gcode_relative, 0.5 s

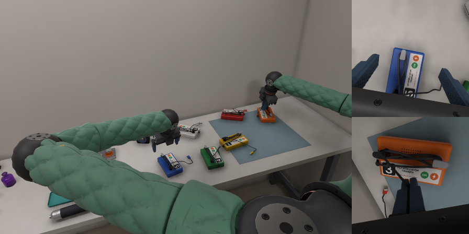R 1005 -359 74, 26 2 -97, -97 5 -26, 1. L 828 273 114, 38 6 -92, 15 -99 0, 102. Camera -66 406 845, 82 -18 -54, -26 -96 -8

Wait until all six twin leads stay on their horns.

T1 G91 G1 X-6.3 Y-0.2 Z-1.5 A-0.3 B0.0 C2.7 S0.0
T2 G91 G1 X0.2 Y-0.6 Z-0.1
